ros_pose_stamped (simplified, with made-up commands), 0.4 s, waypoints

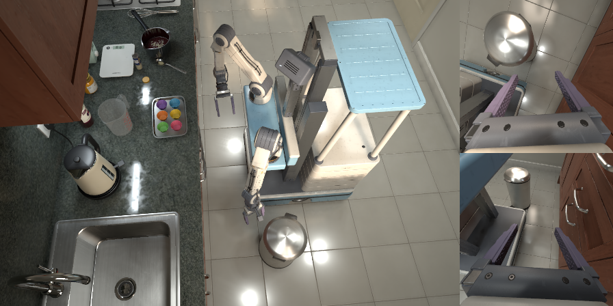R 477 -136 603, -9 82 -57, 99 11 -1, 80. L 380 504 600, -12 18 -98, 91 42 -4, 80. Camera 540 938 2225, -3 -45 -89, -100 8 0
right_pose: {position: {x: 0.4772, y: -0.1357, z: 0.6029}, orientation: {x: -0.592, y: -0.658, z: -0.308, w: 0.348}}
right_gripper: {position: 0.0800}
left_pose: {position: {x: 0.3795, y: 0.5041, z: 0.5995}, orientation: {x: -0.536, y: -0.837, z: -0.041, w: 0.099}}
left_gripper: {position: 0.0795}

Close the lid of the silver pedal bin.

finished: true
